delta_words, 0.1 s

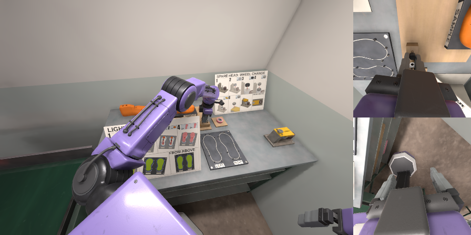R 377 416 -10, 0 100 0, 75 0 -66, 94. L 184 573 547, 0 100 1, 3 -1 100, 17. Base. Head 41 45. Camera 647, 0 71 70, 100 0 0

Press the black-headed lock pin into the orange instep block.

R right 0 L up 2 close 16 B500500500
